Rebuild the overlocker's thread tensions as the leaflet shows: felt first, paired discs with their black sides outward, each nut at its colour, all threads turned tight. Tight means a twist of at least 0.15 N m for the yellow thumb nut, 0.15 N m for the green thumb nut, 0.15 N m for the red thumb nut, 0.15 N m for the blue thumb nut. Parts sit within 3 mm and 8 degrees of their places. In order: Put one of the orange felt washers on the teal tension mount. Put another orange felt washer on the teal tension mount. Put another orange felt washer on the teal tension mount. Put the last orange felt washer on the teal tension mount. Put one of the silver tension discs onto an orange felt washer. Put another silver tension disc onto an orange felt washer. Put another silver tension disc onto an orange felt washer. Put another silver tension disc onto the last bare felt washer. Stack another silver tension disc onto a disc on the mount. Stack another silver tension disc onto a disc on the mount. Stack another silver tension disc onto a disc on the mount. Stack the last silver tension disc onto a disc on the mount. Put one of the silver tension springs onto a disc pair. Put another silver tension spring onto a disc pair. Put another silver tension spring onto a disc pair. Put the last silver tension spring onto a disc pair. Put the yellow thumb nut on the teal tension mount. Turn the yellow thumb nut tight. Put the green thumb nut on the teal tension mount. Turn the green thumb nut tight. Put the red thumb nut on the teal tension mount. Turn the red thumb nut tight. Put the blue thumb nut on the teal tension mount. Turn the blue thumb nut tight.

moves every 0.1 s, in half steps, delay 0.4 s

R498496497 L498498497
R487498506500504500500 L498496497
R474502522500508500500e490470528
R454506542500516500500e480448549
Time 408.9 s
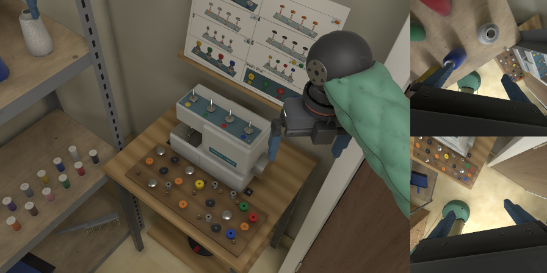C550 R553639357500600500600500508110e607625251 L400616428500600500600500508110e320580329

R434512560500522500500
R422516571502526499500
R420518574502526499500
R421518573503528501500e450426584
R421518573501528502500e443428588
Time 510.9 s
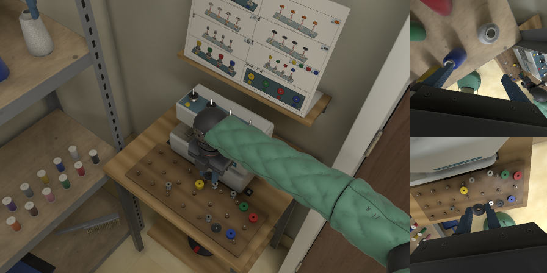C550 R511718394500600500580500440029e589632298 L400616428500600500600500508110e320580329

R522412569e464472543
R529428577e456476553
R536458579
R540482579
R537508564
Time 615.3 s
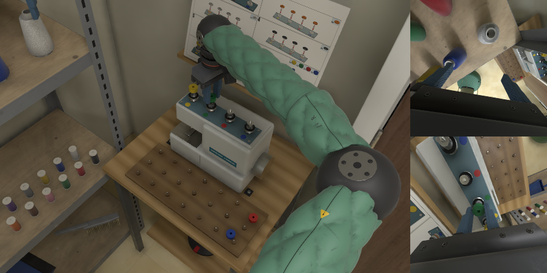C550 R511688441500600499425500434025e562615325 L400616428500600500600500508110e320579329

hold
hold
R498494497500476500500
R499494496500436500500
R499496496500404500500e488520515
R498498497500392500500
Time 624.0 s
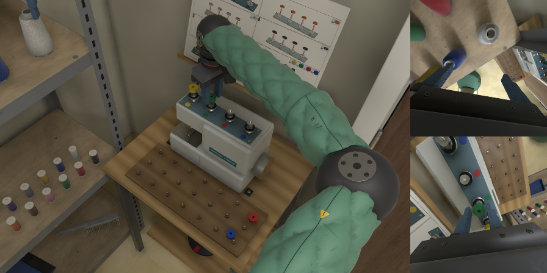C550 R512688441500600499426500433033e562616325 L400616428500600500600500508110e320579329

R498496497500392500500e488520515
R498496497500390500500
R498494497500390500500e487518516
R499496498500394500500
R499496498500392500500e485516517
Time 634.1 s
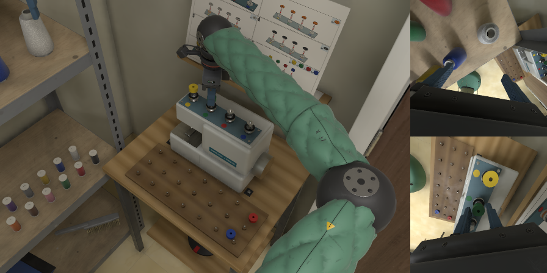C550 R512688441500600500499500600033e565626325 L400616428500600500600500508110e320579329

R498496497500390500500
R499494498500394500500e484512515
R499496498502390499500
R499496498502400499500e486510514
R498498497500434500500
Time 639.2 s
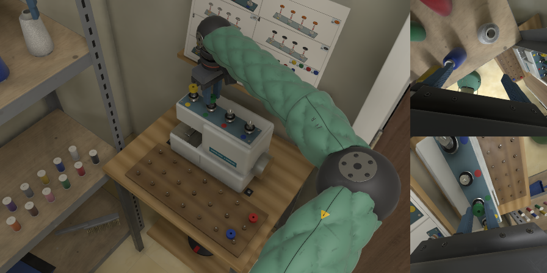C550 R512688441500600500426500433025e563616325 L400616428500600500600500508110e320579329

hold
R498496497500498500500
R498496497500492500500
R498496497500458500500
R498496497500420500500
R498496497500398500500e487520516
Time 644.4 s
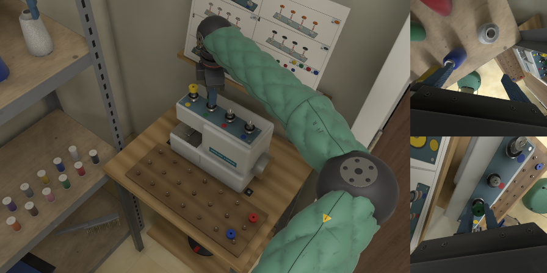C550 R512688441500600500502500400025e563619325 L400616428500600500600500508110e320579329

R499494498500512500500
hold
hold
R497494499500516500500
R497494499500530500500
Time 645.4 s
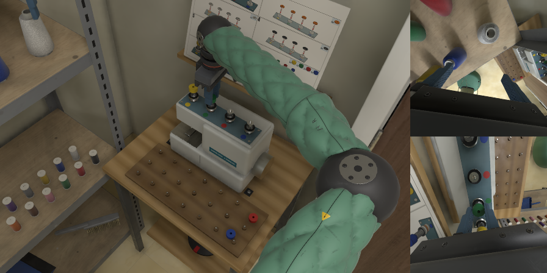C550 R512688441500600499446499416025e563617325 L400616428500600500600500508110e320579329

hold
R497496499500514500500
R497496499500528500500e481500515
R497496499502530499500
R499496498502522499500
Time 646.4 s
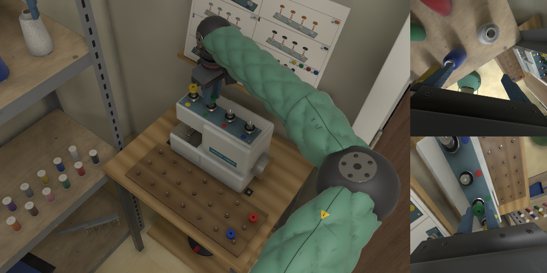C550 R512688441500600500427500432025e563616325 L400616428500600500600500508110e320579329

hold
hold
R498496497500492500500
R498496497500454500500
R498498497500412500500e487518516
R498498497500388500500
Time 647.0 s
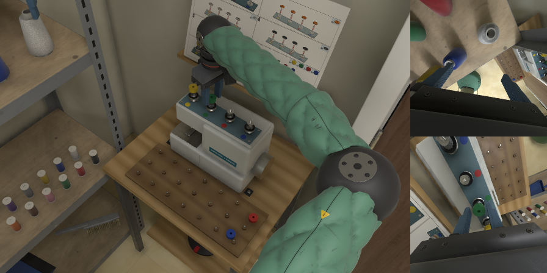C550 R512688441500600500426500433035e563616325 L400616428500600500600500508110e320579329

R498492497500390500500
R496474493500422500500e487508513
R492456481500458500500
R489448447500472500500
R492462412500470500500
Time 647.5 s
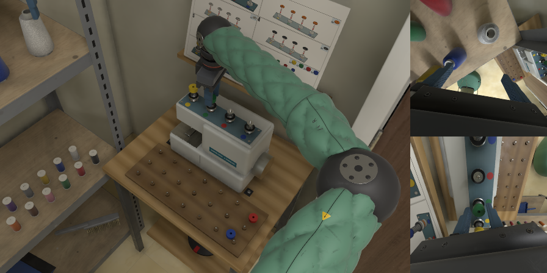C550 R512688441500600500469500405035e563618325 L400616428500600500600500508110e320579329

R506488393500468500500e555506445
R520514389500466500500e559516440
R532536393500466500500e559528437
R538546401498466501500e556538439
R545554405498466501500e551540440
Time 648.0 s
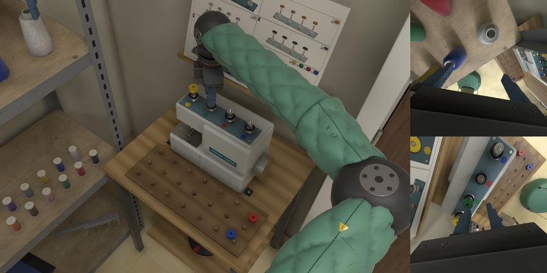C550 R510680432500600500515500401035e570616318 L400616428500600500600500508110e320579329

R549558410497466499500
R551564418499466498500
R555570423500466500500
R556574432500466500500
R554578440500468500500e524532456
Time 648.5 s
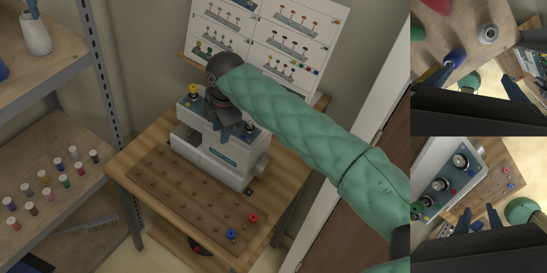C550 R517688408500600501542501409035e587622298 L400616428500600500600500508110e320579329

R550586448498466501500
R548592456500468500500
R541596468499480498500
R535596477
R524586486500498500500e496514512
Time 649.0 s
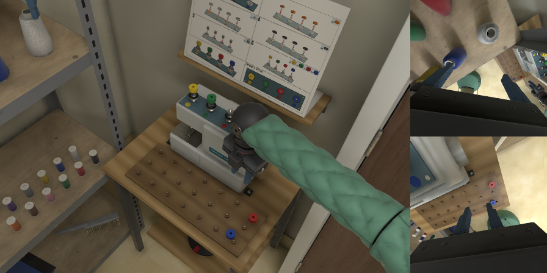C550 R533709387500600500570500428035e599633280 L400616427500600500600500508110e320580329

R516570495
R506552498
R502536499
R499520498
R499506498
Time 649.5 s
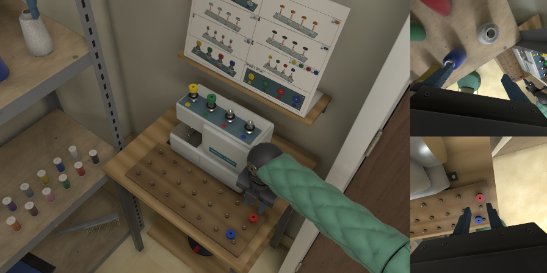C550 R543734380500600500580500440035e602640273 L400616428500600500600500508110e320580329

hold
hold
R497506495
R493516493
R494526494
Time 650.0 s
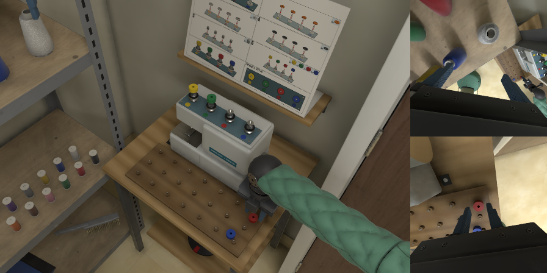C550 R545743380500600500580500440035e601642275 L400616428500600500600500508110e320580329

R496526498
R499516498
hold
R499496498
hold
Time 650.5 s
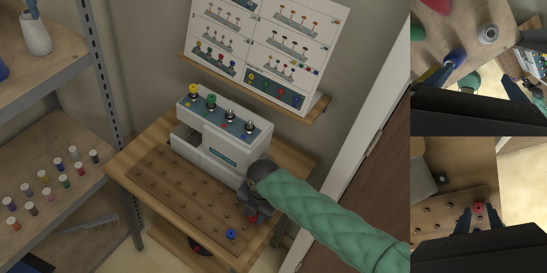C550 R544747379500600500580500440035e601643276 L400616428500600500600500508110e320580329

R498496497500500500493
hold
hold
R499496498502500499493
hold
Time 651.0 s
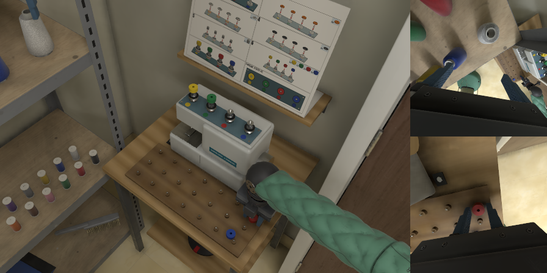C550 R544749379500600500580500440035e600643277 L400616428500600500600500508110e320580329

R499496498
R499492498
R497474499500500500493
R496452501500498500500e495490511
R489428505500488500500e495482511
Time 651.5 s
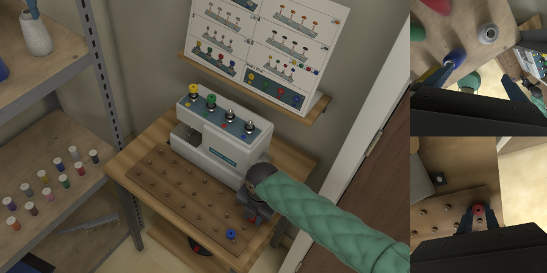C550 R544749379500600500580500440026e600643277 L400616428500600500600500508110e320580329

R481412510500476500500e492480517
R472408516500468500500e489482524
R469408523500464500500e487480530
R469412525499462498500e482474538
R467412529499460498500
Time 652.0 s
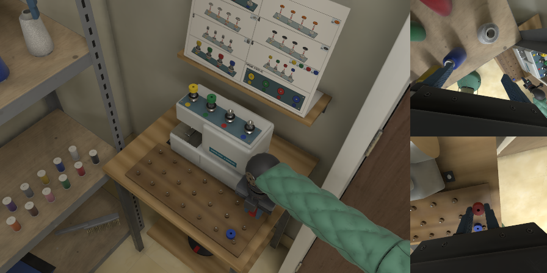C550 R543741380500600501582500443026e601641275 L400616428500600500600500508110e320579329

R464412533500460500500
R467416534500462500500
R465416538500460500500
R467418541500460500500e470468553
R469422544500462500500e465466559
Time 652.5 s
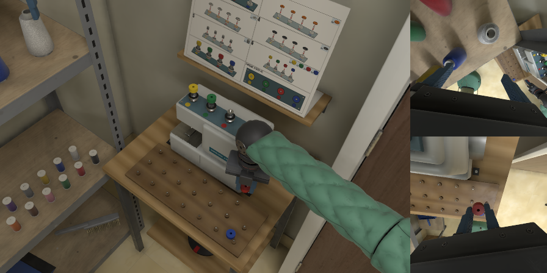C550 R535716387500600500597500475026e599635279 L400616428500600500600500508110e320580329

R470422549500462500500e461466561
R470428553500462500500
R472430559502460499500
R478436565502462499500
R484444570502462499500
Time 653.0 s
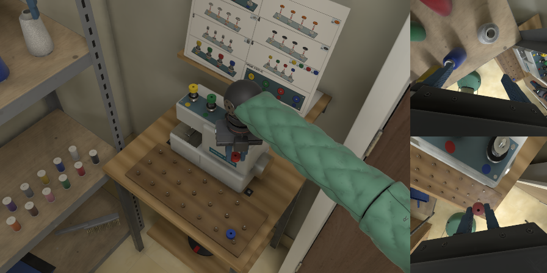C550 R527696398500600500599500510026e594628289 L400616428500600500600500508110e320580329

R492462579500464500500e443482573
R501482581500468500500e442488572
R510502570502480499500e451500561
R515518552
R516520532
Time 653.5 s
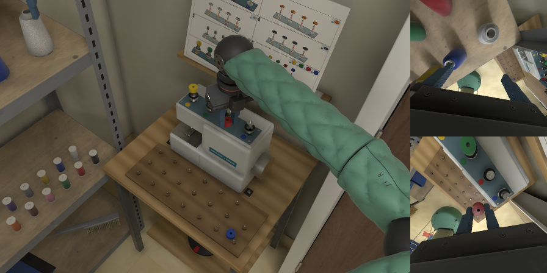C550 R521681415500600500590500544026e584621302 L400616428500600500600500508110e320580329

R511516517
R504506507
hold
hold
hold
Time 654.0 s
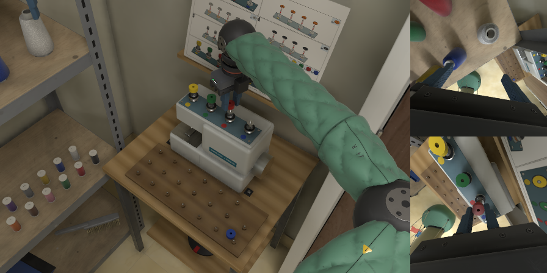C550 R524684430500600500584500555026e576620313 L400616428500600500600500508110e320579329

R499500496
R502504492
R502510492
R499514496
hold
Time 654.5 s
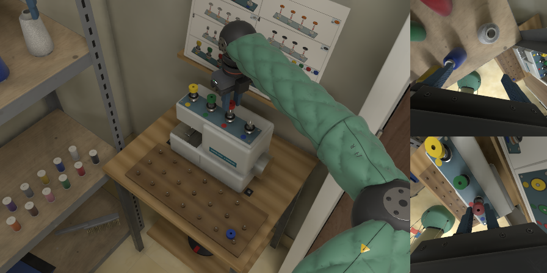C550 R525684431500600500584500554026e575621313 L400616428500600500600500508110e320579329

R499502498
hold
hold
R498500497500542500500e485500517
R498500497500584500500
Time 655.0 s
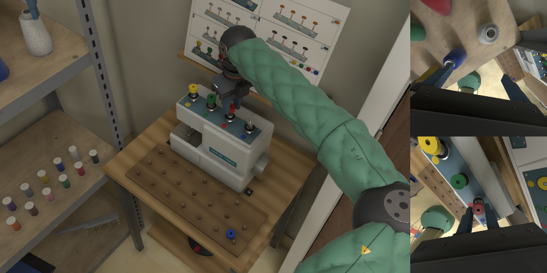C550 R525687430500600500584500554026e576622313 L400616428500600500600500508110e320579329

R498500497500602500500e485500517
R496498498500604500500
R496498498500608500500e483496518
R496498498500606500500
R496498498500608500500e482494519
R497498499500606500500
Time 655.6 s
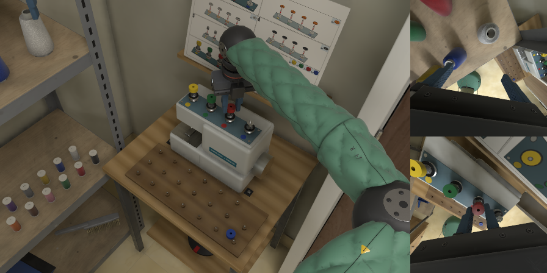C550 R525687430500600500599500512026e575621313 L400616428500600500600500508110e320579329

R497498499500604500500e482496519
R497498499501604502500
R497498499500604500500e482496519
R498498501500606500500
R498498501500606500500e480494518
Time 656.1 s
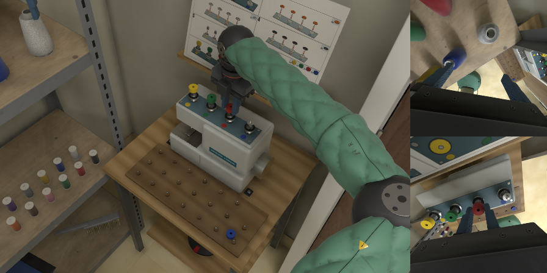C550 R524687431501600500567500425026e574618314 L400616428500600500600500508110e320579329

R500498500500606500500
R500498500500606500500e482494517
R500498500500598500500
R500498500500564500500
hold
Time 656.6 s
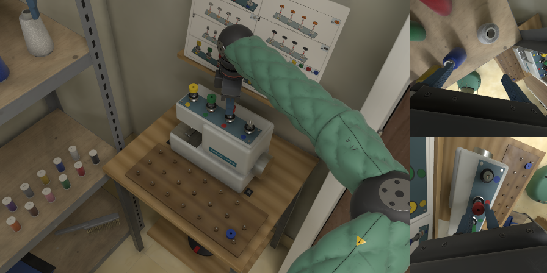C550 R524687431500600500488500401026e573616314 L400616428500600500600500508110e320579329

hold
hold
R499496498500500500510
R499496498500500500507
hold
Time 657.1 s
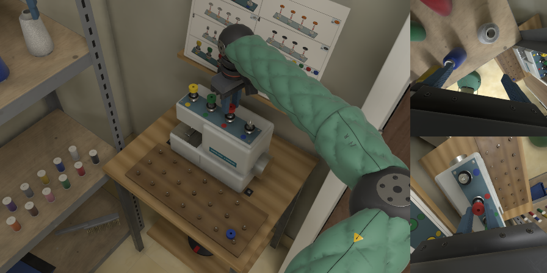C550 R524687431500600499423500436026e572614314 L400616428500600500600500508110e320579329

hold
R498494497502476499500
R498496497502434499500e488510515
R498496497500404500500
R498496497500392500500e489516517
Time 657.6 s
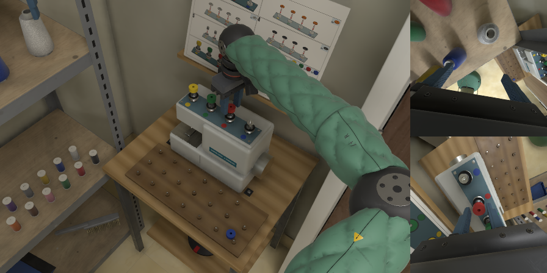C550 R525688432500600499423500436036e572614314 L400616428500600500600500508110e320579329

R499496496500390500500
R499496496500392500500e489514517
R499496496500392500500
R498496497500390500500
R498496497500392500500e489518517
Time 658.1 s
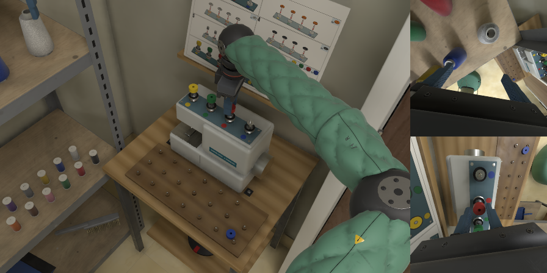C550 R524687432500600500472500404033e573615314 L400616428500600500600500508110e320579329

R499496498500390500500
R501494497500390500500e488510515
R499496496500392500500
R498496497502392499500
R498498497502392499500e489516517
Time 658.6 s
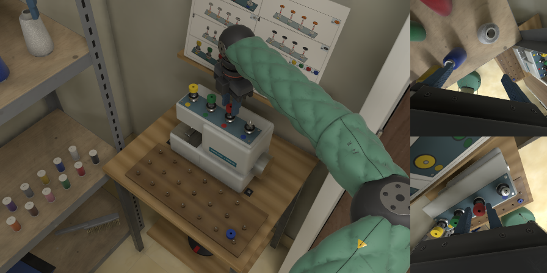C550 R524688431500600500564500423033e574618314 L400616428500600500600500508110e320579329

R499496498500390500500
R498494497500390500500e488510515
R498496497500390500500
R498496497502392499500e488512518
R499496498502390499500
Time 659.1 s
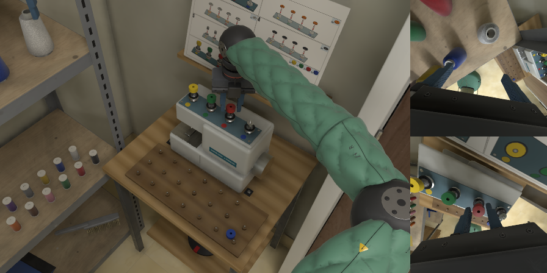C550 R525688431500600500600500509033e575621314 L400616428500600500600500508110e320579329

R499496498502392499500e488514518
R498496497500392500500
R498494497500392500500e486510519
R499496496500390500500
R499496498502392499500e488512515
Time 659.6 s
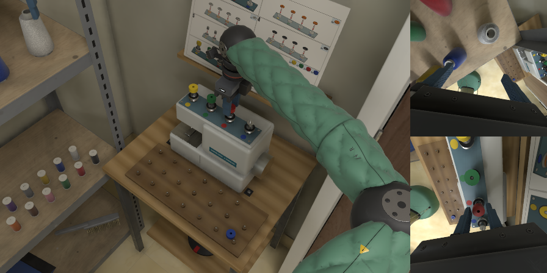C550 R525687431500600500547500588033e576623314 L400616428500600500600500508110e320579329

R498498497502390499500
R496494498502392499500e486512519
R498496497500392500500
R499496498500392500500e487508516
R501496497500392500500
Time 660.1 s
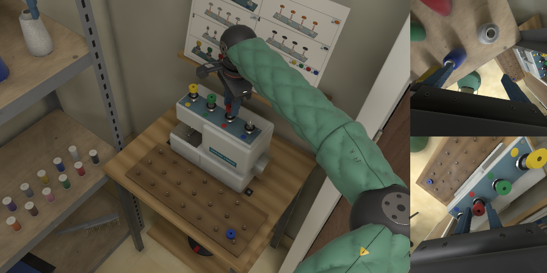C550 R525688431499600500453500588033e576625314 L400616428500600500600500508110e320579329

R499494498502392499500e487506516
R498498497502416499500
R498496497500456500500
R498496497500488500500
hold
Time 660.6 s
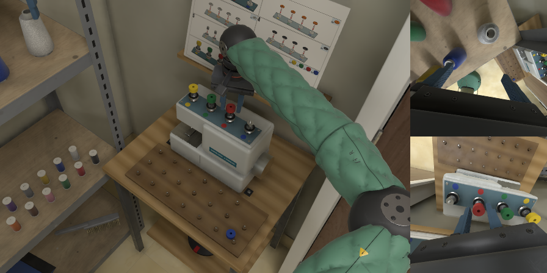C550 R525687431500600500401500511033e576626314 L400616428500600500600500508110e320579329

hold
R499496498500500500493
hold
hold
hold
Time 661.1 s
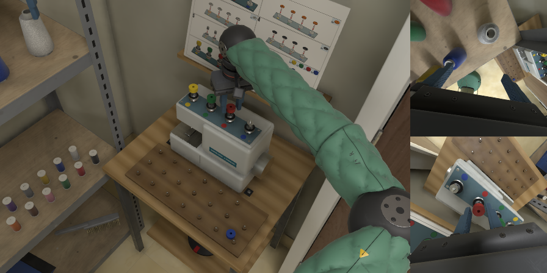C550 R525687431500600500404500473033e576627314 L400616428500600500600500508110e320579329

R498496497500500500492
hold
hold
hold
R501496497500524500500
R501496497500566500500
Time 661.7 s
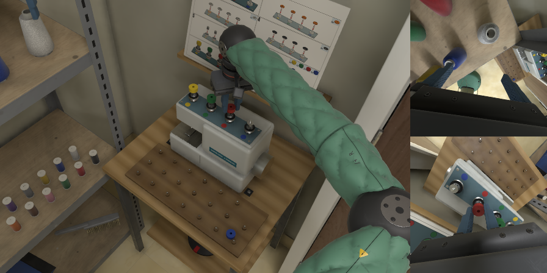C550 R525687431500600500404500472024e576627314 L400616428500600500600500508110e320579329

R499496496500596500500e487500516
R498496497500608500500
R498496497500608500500e485498517
R498496497500610500500
R498496497500608500500e485498517
R498496497498610501500
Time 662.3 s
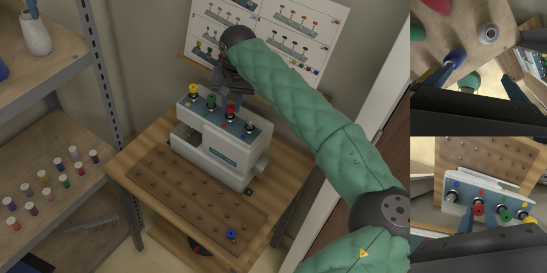C550 R525687431500600500402500520024e576626314 L400616428500600500600500508110e320579329

R498496497498608501500e483498518
R498496497500608500500
R499496498500610500500e483496518
R499496498500610500500
R499496498500610500500e485500517
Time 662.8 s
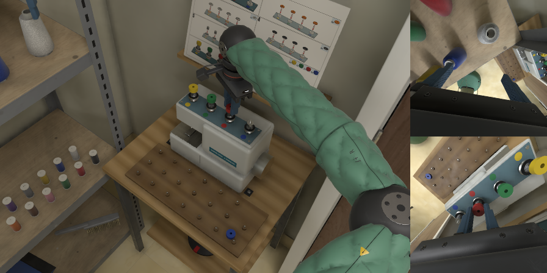C550 R525687431500600500462500593024e576625314 L400616428500600500600500508110e320579329

R499496498500608500500
R499496498500610500500e486496514
R499496498500610500500
R499496498500608500500e483496518
R499496498500610500500
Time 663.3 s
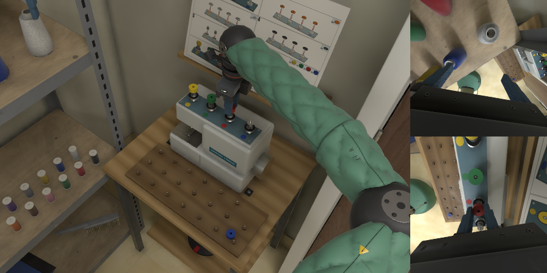C550 R525688431500600500555500583024e575623314 L400616428500600500600500508110e320579329

R499496498500610500500e482492519
R499496498500610500500
R499496498500608500500
R499496498500608500500e486498514
R499496498500608500500
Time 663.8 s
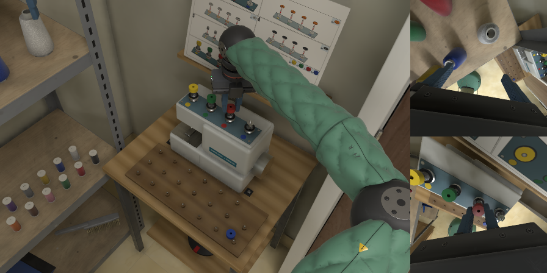C550 R525688431500600500600500500024e575621314 L400616428500600500600500508110e320579329

R499496498500612500500e482494519
R499496498500608500500
R499496498500606500500e484494515
R501496497500608500500
R501496497500608500500e484494515
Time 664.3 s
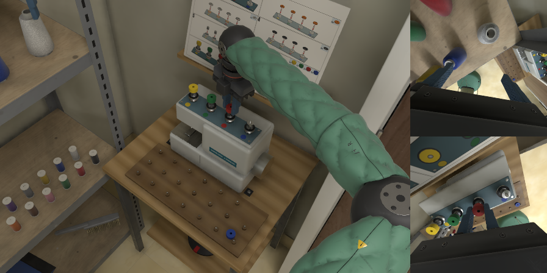C550 R525688431500600500564500423024e574618314 L400616428500600500600500508110e320579329

R501496497500610500500
R501496497500610500500e482492517
R501496497500586500500
R499496498500542500500
hold
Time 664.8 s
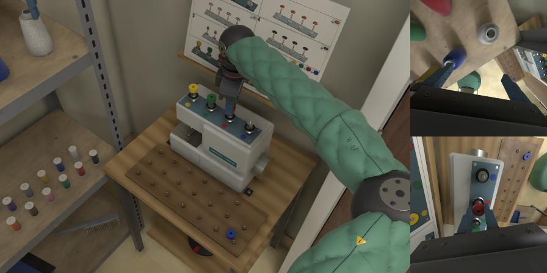C550 R525688431500600500463500407024e574616314 L400616428500600500600500508110e320579329

hold
hold
R501496497500500500510
R501496497500500500509
hold
